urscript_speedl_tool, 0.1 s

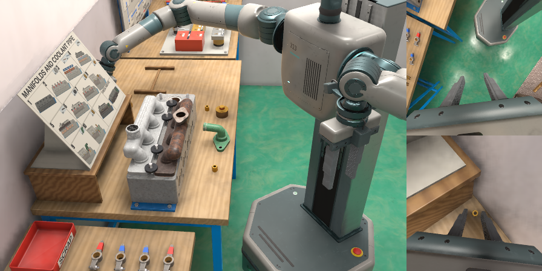R -493 950 1460, -37 88 -30, -63 0 78, 40. L 285 681 727, 0 100 0, 88 0 47, 58. Base. Camera 970, -3 60 80, 100 4 0

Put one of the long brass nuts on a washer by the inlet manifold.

speedl(in_tool([0.000, 0.000, 0.000, 0.00, 0.00, 0.00]), a=5) # right
rq_move(254) # right
speedl(in_tool([0.000, 0.000, 0.000, 0.00, 0.00, 0.00]), a=5) # left
rq_move(140) # left
set_base([0.000, 0.000, 0.00])
